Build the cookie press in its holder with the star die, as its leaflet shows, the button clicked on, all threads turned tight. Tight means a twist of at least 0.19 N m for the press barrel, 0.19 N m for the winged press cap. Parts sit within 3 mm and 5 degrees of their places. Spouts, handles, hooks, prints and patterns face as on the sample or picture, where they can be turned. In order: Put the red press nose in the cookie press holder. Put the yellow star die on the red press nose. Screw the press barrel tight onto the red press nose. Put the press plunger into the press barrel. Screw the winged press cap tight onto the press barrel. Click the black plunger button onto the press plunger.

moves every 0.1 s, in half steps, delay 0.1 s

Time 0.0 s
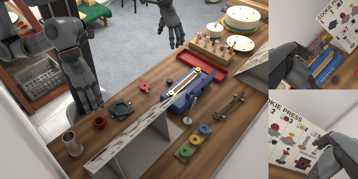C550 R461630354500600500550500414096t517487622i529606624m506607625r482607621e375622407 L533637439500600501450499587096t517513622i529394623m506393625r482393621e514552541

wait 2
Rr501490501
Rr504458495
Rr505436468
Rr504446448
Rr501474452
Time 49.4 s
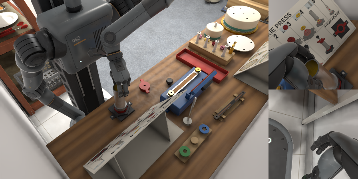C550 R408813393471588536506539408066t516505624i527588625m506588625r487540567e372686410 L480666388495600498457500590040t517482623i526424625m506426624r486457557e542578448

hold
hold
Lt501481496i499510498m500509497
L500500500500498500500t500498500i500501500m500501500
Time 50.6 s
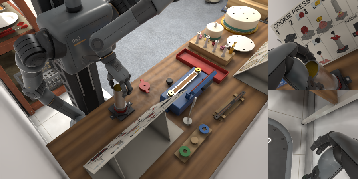C550 R408813393471588536506539408066t516505624i527588625m506588625r487540567e372686410 L480666388498600495416501554059t517491624i527416625m506417625r487458560e534578434

L498500502500398500500r500501505e452518439
L500502502500398500500r500501504e451500457
L500500500500398500500e451484471
L498500498500398500500r500500501e468496479
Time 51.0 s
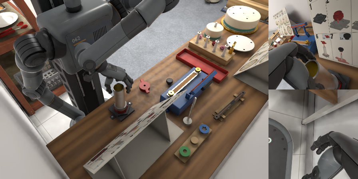C550 R408813393471588536506539408066t516505624i527588625m506588625r487540567e372685410 L480667388502600495402501478060t517491624i527416625m506415625r487460566e523580420

L498500498498400500500r500500501
L500500498498400500500
L502500498500400502500
L502500500500398502500
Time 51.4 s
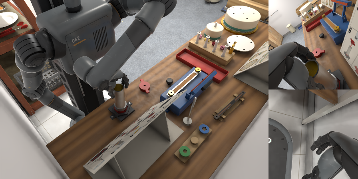C550 R408813393471588536506539408066t516505624i527588625m506588625r487540567e372686410 L480666388506600498446501416060t517491624i527416625m506415625r487460567e520582417

L500500500498398500500e536518518
L500500500498400500500
L502500500498400500500
L502500500498400502500
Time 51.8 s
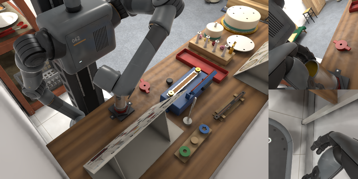C550 R408813393471588536506539408066t516505624i527588625m506588625r487540567e372685410 L480667388506600502521500402060t517491624i527416625m506415625r487460567e528587420

L502500500498400502500
L502500500500398500500
L502500500500398500500
L500500502498402500500
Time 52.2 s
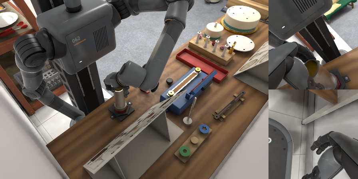C550 R408813393471588536506539408066t516505624i527588625m506588625r487540567e372685410 L480667387504600506584500445060t517491624i527416625m506415625r487460567e540589433

L500500502498416500500
L500500502498432502500
L500500500498452500500
L500500500498470500500
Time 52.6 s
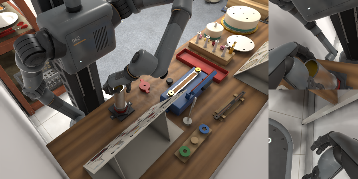C550 R408813393471588536506539408066t516505624i527588625m506588625r487540567e372685410 L480667388499600507600500502060t517491624i527416625m506415625r487460567e547587448

L498500500498484500500
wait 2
Lt500497500i500503500m500503500
L500500500t500495500i500505500m500505500
Lm500505500
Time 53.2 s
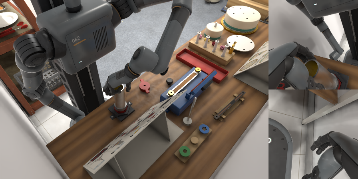C550 R408813393471588536506539408066t516505624i527588625m506588625r487540567e372685410 L480667388499600506599500512059t517491624i527416625m506416625r487460567e547586452

Lt500496500i500505500m500505500
Lt500496500i500505500m500505500
Lt500496500i500505500m500505500
Lt500496500i500505500m500505500
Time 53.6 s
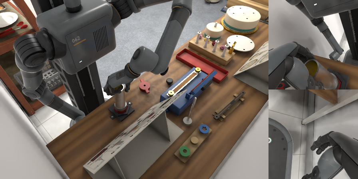C550 R408813393471588536506539408066t516505624i527588625m506588625r487540567e372685410 L480667388499600505599500512047t517486624i526422625m506422625r487460567e547586452

Lt500501500i500500499m500505500
Lt500494499i500503499m500503499
L500502500t501481496i499509498m500507497r500500497
Lt502468492i499515497m500512495
L502502500t503468491i499516497m500515495r500500497
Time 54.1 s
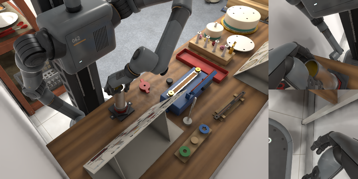C550 R408813393471588536506539408066t516505624i527588625m506588625r487540567e372685410 L480667388499600506599500512042t517483623i526425624m506426624r487460565e547586452

L502502500t503468491i499517496m500516495r500500497
L500504500r500500497
hold
L500502500i499517497r500500497
L500502500500508500500
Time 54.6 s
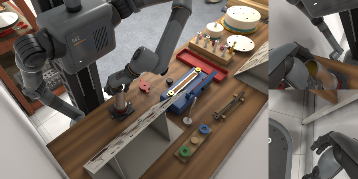C550 R408813393471588536506539408066t516505624i527588625m506588625r487540567e372685410 L480667388499600505599500512040t517482623i526425624m506426624r487460561e547586452

L500502500500540500500
L500502500500576500500r500499498
L498502500500592500500
L498502500502596498500
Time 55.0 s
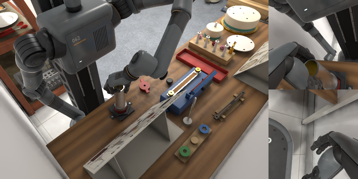C550 R408813393471589536506539408066t516505624i527588625m506588625r487540567e372686410 L480667388500600505599500483040t517482623i526425624m506426624r487459559e546589445

L498502500500596498500r500499499
L498502502500596500500
L498502502500596498500
L498502502500596498500
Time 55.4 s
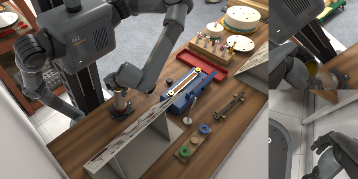C550 R408813393471588536506539408066t516505624i527588625m506588625r487540567e372686410 L480667388504600503563500422040t517482623i526425624m506426624r487458557e538591429

L500502502502598498500
L500502502502598498500
L500502502500596498500
L500502502500596500500
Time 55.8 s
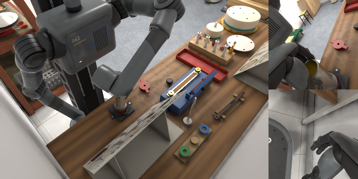C550 R408813393471588536506539408066t516505624i527588625m506588625r487540567e372686410 L480667388506600500495500400040t517482623i526425624m506426624r487458557e528590419

L500502502500596500500
L502500502500594498500
L502500502500588498500
L500502502502580498500
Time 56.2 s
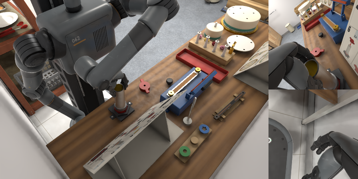C550 R408813393471588536506539408066t516505624i527588625m506588625r487540567e372686410 L480667388504600496430500428040t517482623i526425624m506426624r487458557e523586417

L502502502500566500500
L502500502500554500500
L502502500500552498500
L502502498500548500500
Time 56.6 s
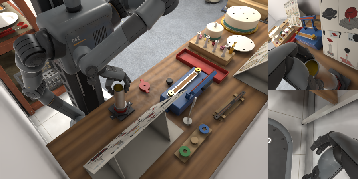C550 R408813393471589536506539408066t516505624i527588625m506588625r487540567e372686410 L480667388502600494404500472040t520482623i526425625m506427624r487458557e523581419

L502502500500536500500
L502502498500524500500t497468491i499518496m500514496r500499499
L500500498500490500500
Lt492467491m500512496
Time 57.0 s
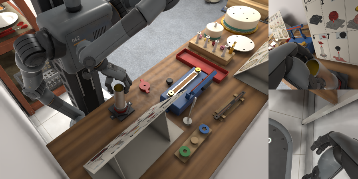C550 R408813393471589536506539408066t516505624i527588625m506588625r487540567e372685410 L480667388500600494400500499040t524483623i526425625m506428624r486458557e524579422

hold
hold
hold
Lt497483497i499509499m500507498
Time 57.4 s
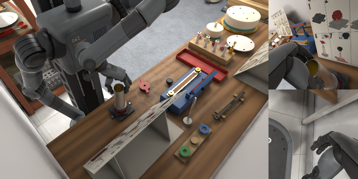C550 R408813393471588536506539408066t516505624i527588625m506588625r487540567e372686410 L480667388501600494401500490040t521483624i526425625m506427624r486457556e524580421

Lt500500499i500500501m500501500
L500500500t500501500i500499500m500499500
Lt500501500i500499500m500498500
Lt499501500i500498499m500498500
Lt499502500i500497500m500497500
